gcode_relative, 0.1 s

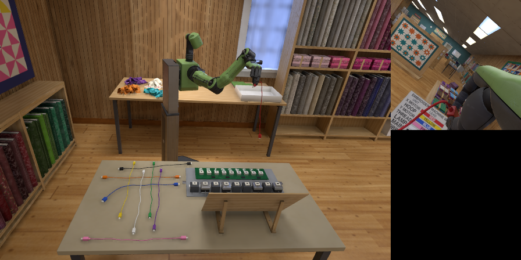R 185 -810 1431, -17 -49 -86, -17 -84 51, 5, tips 15 33 124, 15 61 125, 7 45 63, -10 44 56. Base. Camera -549 -1904 1801, 30 83 -47, 95 -31 6

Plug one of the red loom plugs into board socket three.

G91 G1 X-0.4 Y0.1 Z0.2 A0.0 B0.0 C0.0 S0.0
M100 (base) 28.9 -0.6 -2.8
